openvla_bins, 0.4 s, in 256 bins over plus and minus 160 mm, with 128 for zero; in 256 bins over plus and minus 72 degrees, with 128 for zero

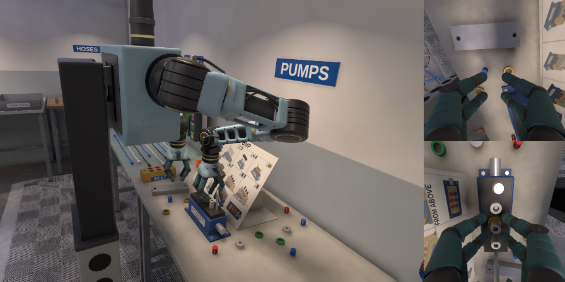R -12 194 945, -6 95 32, -87 11 -48, 22, tips 19 -19 131, 19 19 131, -19 18 131, -19 -19 131. L -144 146 1071, -6 94 32, 97 -2 23, 22, tips 19 19 131, 19 -19 131, -19 -19 131, -19 19 131. Base. Camera 1410, 5 -94 -32

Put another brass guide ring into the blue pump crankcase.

186 106 110 128 128 128 51 128 128 128 128 128 128 128 128 128 128 128 128 117 158 104 127 152 137 49 128 128 128 128 128 128 128 128 128 128 128 128 128 128 128
